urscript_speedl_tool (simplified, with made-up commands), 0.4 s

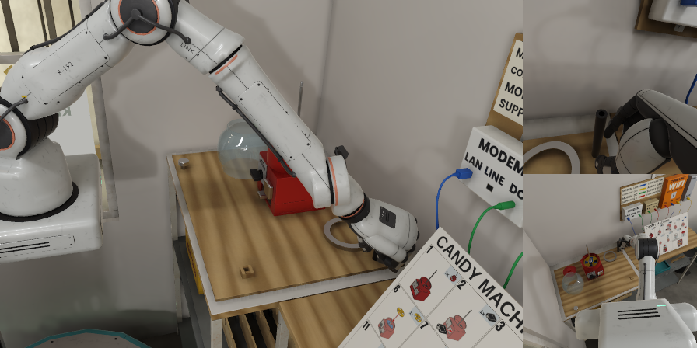R 298 643 789, 9 91 41, 98 0 -22, 18, tips 21 39 177, 27 93 178, 5 62 106, -14 57 94, -30 56 85. Base. Camera 701, 3 51 86, 100 -5 0

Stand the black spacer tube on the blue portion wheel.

speedl(in_tool([0.025, -0.003, 0.045, 0.00, 0.00, 0.00]), a=5)
rq_move(222)
set_thumb([0.000, 0.000, 0.000])
set_index([0.000, 0.000, 0.000])
set_middle([0.000, 0.000, 0.000])
set_ring([0.000, 0.000, 0.000])
set_little([0.000, 0.000, 0.000])
set_base([0.000, 0.000, 0.000])
